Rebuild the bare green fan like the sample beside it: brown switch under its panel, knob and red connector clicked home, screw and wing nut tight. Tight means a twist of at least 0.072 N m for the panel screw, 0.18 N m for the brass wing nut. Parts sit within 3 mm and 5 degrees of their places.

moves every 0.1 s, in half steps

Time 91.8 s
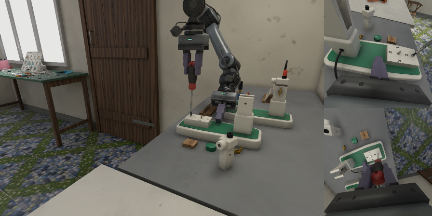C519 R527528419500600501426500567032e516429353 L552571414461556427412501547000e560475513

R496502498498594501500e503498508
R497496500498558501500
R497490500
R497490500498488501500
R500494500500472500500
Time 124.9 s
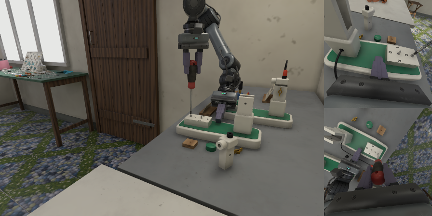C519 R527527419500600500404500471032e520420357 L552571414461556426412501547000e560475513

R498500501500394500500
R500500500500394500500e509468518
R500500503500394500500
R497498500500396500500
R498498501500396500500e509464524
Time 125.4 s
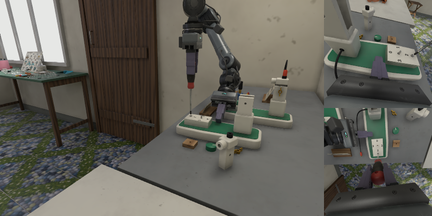C519 R527527420500600500463500407032e522412361 L552571414461556426412501547000e560475513

R502500499501394502500e505476516
R503500500501394502500e501494504
R498500501500394500500e499506496
R497500502500394500500e501498502
R498500501500394500500e499502496
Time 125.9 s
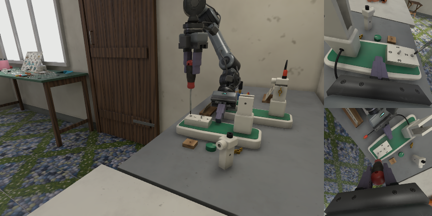C519 R527527420500600500567500425032e522409364 L552571414461556427412501547000e559474512

R500500500500394500500
R497500500500394500500e499500496
R498498501500394500500
R497500500500400500500e500496500
R500502500500424500500
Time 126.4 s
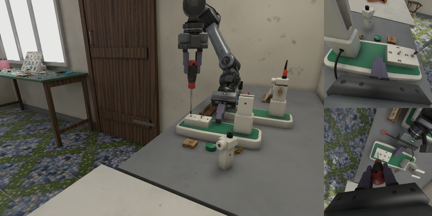C519 R527527419500600500599500515032e523408364 L552571413461556426412501547000e559475513

R500504497501452502500e498508494
R500502500500476500500
hold
hold
hold
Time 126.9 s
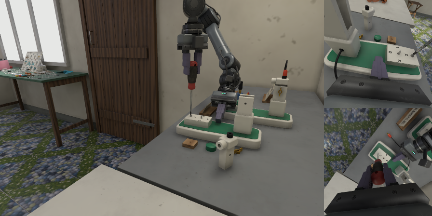C519 R527527419500600500593500537032e523409364 L552571414461556426412501547000e560475513

R500504500
R500506500500502500500
R498508501500516500500
R499506498500534500500
R496504498500562500500
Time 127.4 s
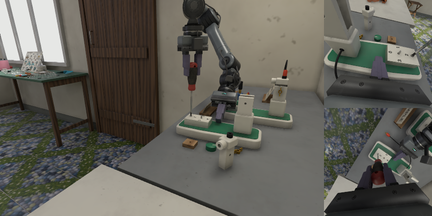C519 R527529420500600500597500525032e522411363 L552571414461556427412501547000e560475513

R498504501498586501500
R502502499500598503500
R500502497501602502500
R499502498500602500500
R500502500498600501500 L498506504
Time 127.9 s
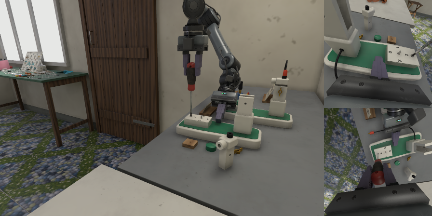C519 R527529419500600500585500448032e520420357 L552571414461556426412501547000e560475513

R498502501498600501500
R496502498500600500500e489530486
R499502498500600500500
R499502496501600502500
R498502501498600501500 L498508504
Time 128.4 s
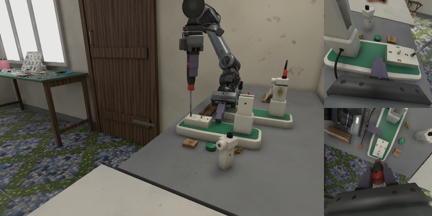C519 R527529419500600500498500400032e517428354 L552571414461556427412501547000e560475513

R498502501498600501500e496516498
R498502501498600501500e503496500
R500502497501600502500
R497502500500600500500e499502498
R496502498500600500500e502494503
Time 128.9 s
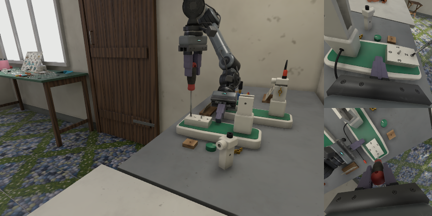C519 R527529419500600500417500444032e516431353 L552571414461556427412501547000e560475513

R498502501498600501500e501500502
R502502499500600503500e502496503
R497502500500600500500
R497502500500600500500e499502498
R497502500500602500500e501498502 L498508504
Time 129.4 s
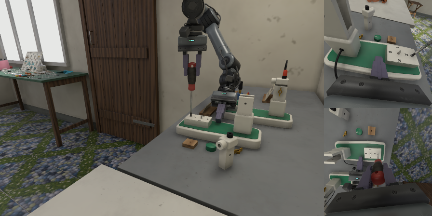C519 R527529419500600500406500534032e516430353 L552571414461556426412501547000e560475513

R500502497501602502500e500502503
R497502500500602500500e501498502
R500500500498596501500
R500494500498560501500e499504498
R499488498
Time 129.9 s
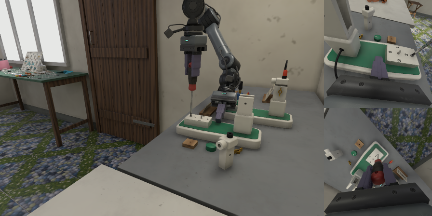C519 R527529419500600500460500592032e516431353 L552571414461556426412501547000e560475513

R498488497500502500500
R500490497500494500500
R501492502498490501500
R501496504498486501500 L500506503
R498500501500486500500
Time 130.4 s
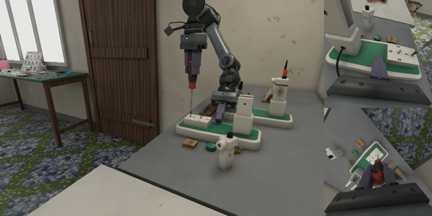C519 R527527419500600500455500589032e516429353 L552571414461556427412501547000e560475513

R500500500500482500500 L498508504
R500500500500448500500e506482501
R498500501500412500500
R498500501500398500500 L500506503
R498500501500396500500
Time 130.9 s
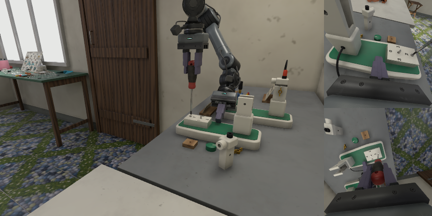C519 R527527419500600500413500549032e518425355 L552571414461556427412501547000e560475513

R497500500500394500500 L500508503
R502498499501394502500
R500498500500394500500 L498508504
R501500502500394500500
R500500503500394500500e511468520
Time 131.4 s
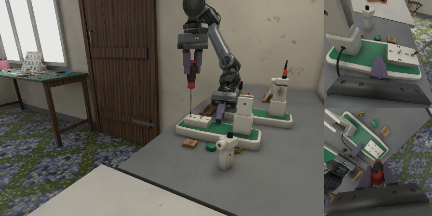C519 R527527419500600500412500453032e520418358 L552571414461556426412501547000e560475513

R498500501500396500500
R498500501500396500500
R498500501500394500500e509462521
R497498500500394500500
R499498498500394500500e501492504
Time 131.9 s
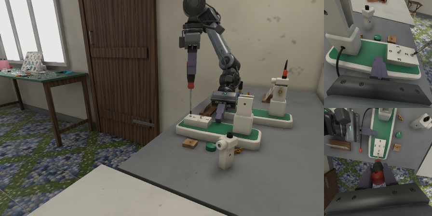C519 R527527420500600500492500400032e523409364 L552571414461556427412501547000e559474512

R502500499501394502500
R500500500501394502500e498504494
R501498502500394500500
R498500501500394500500e501500502
R497500502500394500500e500498497
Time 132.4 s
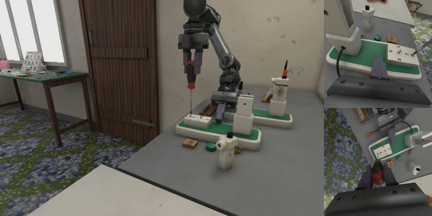C519 R527527419500600500574500433032e523409364 L552571414461556426412501547000e560475513

R497500500500394500500e499502496
R499500498500394500500e498502494
R498500501500400500500e498506494
R498502501500424500500e499506496
R499502498500452500500 L498506504
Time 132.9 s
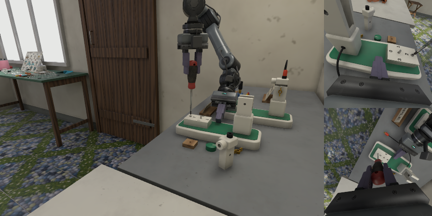C519 R527527420500600500596500527032e522410363 L552571414461556427412501547000e560475513

R499502498500476500500 L497504502
hold
R500500500 L500506503
hold
L500508503
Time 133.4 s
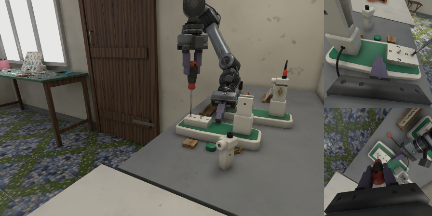C519 R527527419500600500593500537032e522409363 L552571414461556427412501547000e560475513

hold
hold
R498504501
R498508501500502500500
R498508501500514500500
R500506500500534500500
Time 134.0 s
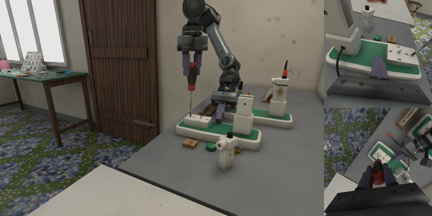C519 R527529419500600500594500533032e522411364 L552571414461556427412501547000e560475513

R501504502500564500500
R501506502500586500500
R499506498502572499500
R499506498502548499500
R501506502500536500500
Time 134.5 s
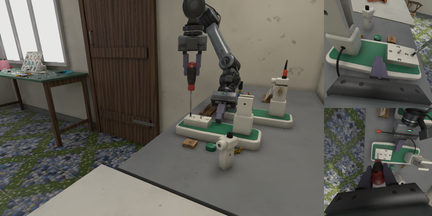C519 R527529419500600500597500476032e521416360 L552571414461556426412501547000e560475513

R500506500500534500500
R499506498502534499500
R499506498502538499500
R500506500500562500500 L498506504
R497506502499588498500
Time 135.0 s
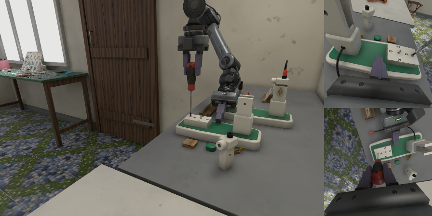C519 R527528419499600500580501439032e520420357 L552571414461556427412501547000e560475513

R498506501499598498500
R501506502500600500500
R499504498502602499500
R499504498502602499500 L500504503
R500504500500604500500
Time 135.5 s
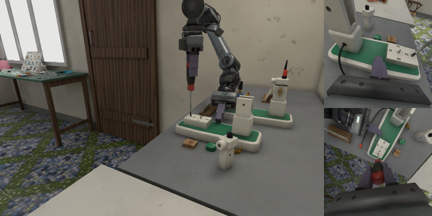C519 R527529420500600500500500400032e516429354 L552571414461556427412501547000e560474513

R499500498500478500500
hold
hold
hold
hold
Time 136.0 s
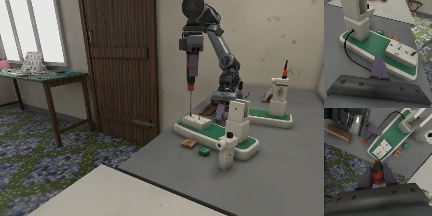C519 R527529419500600500509500400032e517429354 L552572414461557427412501547000e560475513

R500490503
R500480503
R500482500
R499490498500494500500
R502494499500464500500
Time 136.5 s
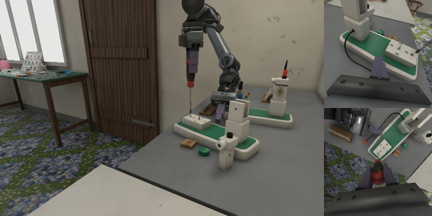C519 R527525419500600500511500401032e517427353 L552572414462557427412501547000e560475513

R499496498499438498500
R494486489499460496500
R487470474502496493500e485470466
R481454454504520492500
R471450441502532493500
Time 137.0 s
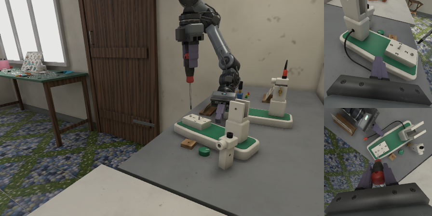C519 R525521415504600501535500406032e514419346 L552572414462557427412501547000e560475513

R465466433501534502500
R463486437497534510500
R464506432499534511500
R465522433499536508500 L500498503
R463538430498536504500 L500488503
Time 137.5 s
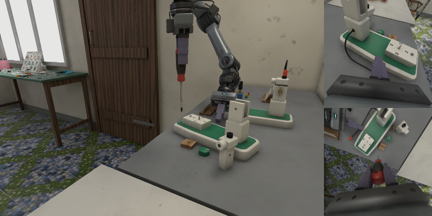C519 R515517395500600500499500400032e501418330 L552572414462557427412501547000e560474513

R462550433499534498500e435524447 L502476506500500500510
R469556435498532491500 L507460505500494500508
R478554443495528484500 L507448499500488500516
R485548456491522476500 L503452490500478500500
R490542465489516470500 L500460477500470500520
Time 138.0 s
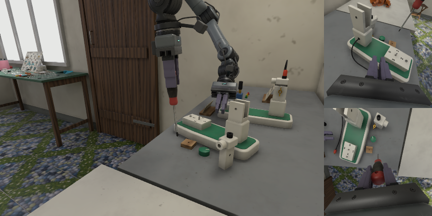C519 R508531379511599496471499404032e484426319 L553561414469557424408501538010e560471523

R489536470488512466500e435546480 L494464469500466500500
R496530472490512467500e420550479 L496466470500466500532
R497526480489510473500e424544481 L499474476500470500500
R499520483491506479500e434526488 L501480482500478500500
R498518488492504481500e461508493 L500484484498480501500
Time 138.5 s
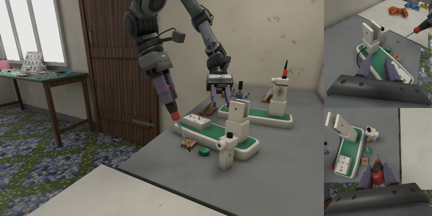C519 R506539373535592484461499408032e465437314 L552553407491557419401500511038e555473528

R503516490494504482500e494498499 L500484484498482501511
R503514495495504484500e511502504 L497488487500484500500
R504510492493502485500e511512507 L500488487500486497500
R504512499494502487500e487540510 L498490488500486500500
R503514495496502485500e464564516 L498490488500486500500
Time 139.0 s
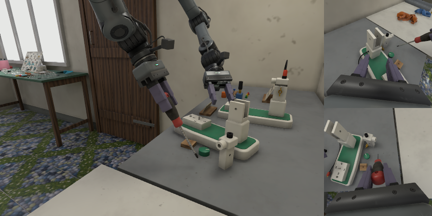C519 R506543370546586477458499409032e463442314 L552550404503557418400501497049e551476529

R499514483493504485500e467570526 L500490490500486500506
R498516478488506482500e500570536 L499488486500482500500
R503520485487506480500e516574546 L501486482500478500500
R502524486487504477500e497576548 L502484483500476500505
R500524487489504476500e452576546 L501484482500476500500
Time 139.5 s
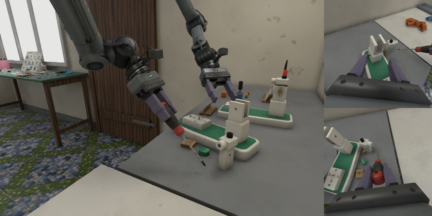C519 R505548366557576468453498412032e458460323 L552546400516557420402500480060e546480527

R500526487487506474500e408576548 L500486477500476500500
R502528486485508474500e391572556 L501486476500472500506
R499530483482508471500e397564566 L505484473500468500500
R498532478482508468500e414558575 L505484471500466500500
R495538478481506466500e433554583 L508486468500464500500
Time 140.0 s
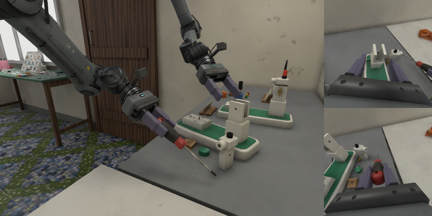C519 R504557361572552453446498416032e433479339 L554541392539557428412499452066e538488518

R496544485482506471500e453550586 L511494466502466499500
R497550490488504479500e471544582 L519504459502472499500
R499552496494504487500e483534572 L523512461500482500500
R497550500e489524560 L522514473499492498500
R493548508500500500500e493520552 L514512486
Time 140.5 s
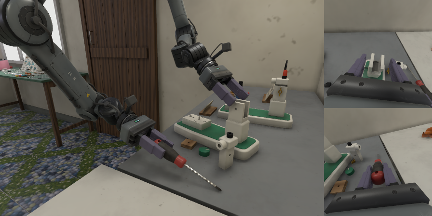C519 R503570358577533446443500418032e425489359 L558543383554557438424500434066e531493503

R489548509e493516546
R491540505e496512537
R494530505e495506522
R495518504
hold
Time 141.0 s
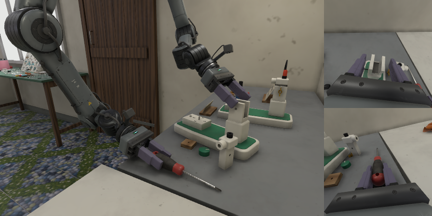C519 R501578359578532446443500418031e425493370 L559544382554557438425500434066e531493502

hold
hold
L500512497501500502496
L505524493501498502487
R498504501 L508532491
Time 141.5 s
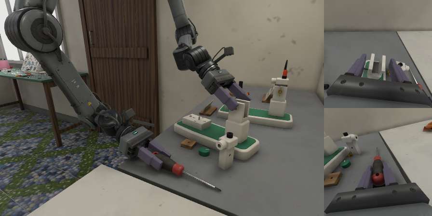C519 R501578359578532446443500418031e425493370 L559546382554558439425500434066e530493500

L508536491500500500484
L505528493
L502516496
L502506499
hold
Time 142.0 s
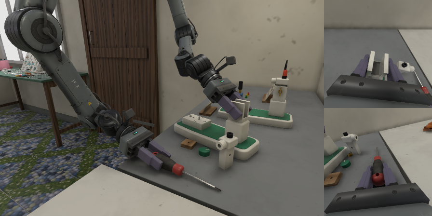C519 R501578359578532446443500418031e425493370 L561552380554558439425500434050e529493497

L501500502
L500500503500500500485
hold
hold
L500502500
hold
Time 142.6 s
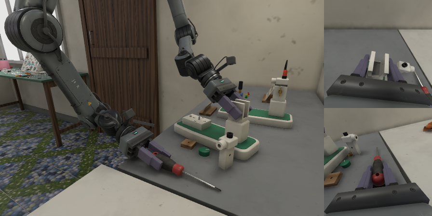C519 R501578359578532446443500418031e425493370 L561552380554558439425500434050e529493498

hold
hold
hold
L507500509500494500500
L522498528500482500500
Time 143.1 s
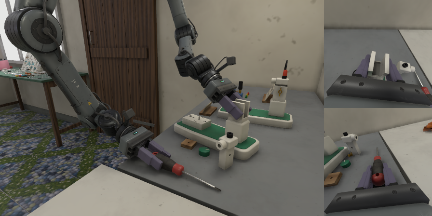C519 R501578359578532446443500418031e425493370 L562552381555558439426500433044e529493498

L535498541500474500500
L536498543500472500500
L533498538500474500500
L529500533500476500500
L524500527500482500500
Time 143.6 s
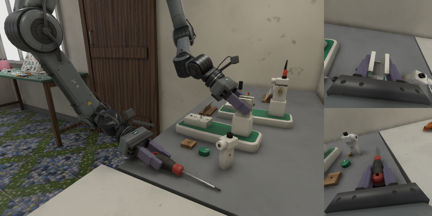C519 R501578359578532446443500418031e425493370 L570552391567557453442500418044e527494498

L515500519500488500500
L509500511500492500500
hold
hold
hold
R501502502502500503515 L500500500500500500516
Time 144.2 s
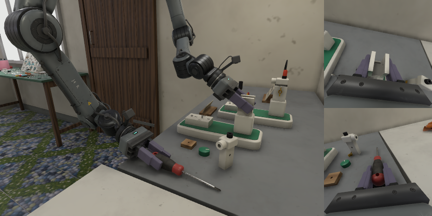C519 R501578359578532446443500418031e425493370 L573552394570557458449500414044e526494497

hold
hold
R500502500
hold
hold
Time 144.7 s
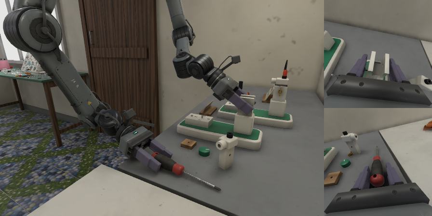C519 R501579359577534446443500418046e424492369 L573552394570557458449500414060e526494497

R497492502 L497490502
R491478507e473490488 L492472506
R492462512500494500500e455482479 L484452512501502502503
R501446517500484500500e451472460 L478430517501506502500
R515442519500476500504 L480416526501514502500e538484554
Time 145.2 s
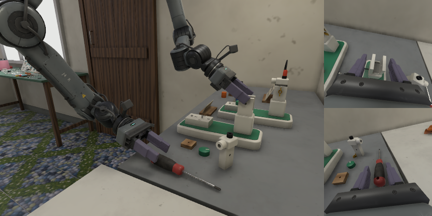C519 R500571362580534451447500415046e416488363 L570542397569558457447500415063e528494502

R526454517500468500500 L482410535501526502500e573464580
R535466518499464498506 L484414548502534503500e578450599
R538474519499464498500 L484426551502538503500
R532482518501464502508 L480440549502538503500
R529486518502464503500 L480454549504538502500
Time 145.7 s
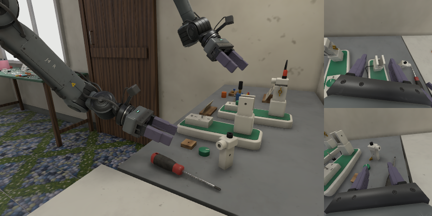C519 R508562367591535478477499403054e416480347 L565520409552561440424500435063e544481528

R531490516501464504500 L480464549504538502500
R531496519501464507500 L480476552504538505500
R540502522500470513506 L478486553504538505500
R559512522501480520500 L479492555505540503500
R568530525500488526500 L479500560505540503500
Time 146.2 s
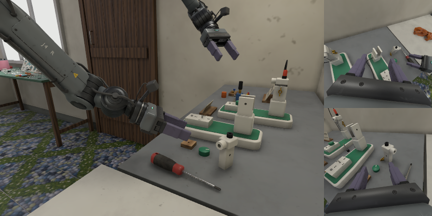C519 R519562372590544504505499400060e422474336 L559514422527564428406501465063e553458550

R565548525499494524500 L478508566505538503500
R548552518499498518500 L477522571501524502500
R529538510500500513500 L480536577497502500500
R512522503 L482550573492482499500
R503510500 L488562566490470497500
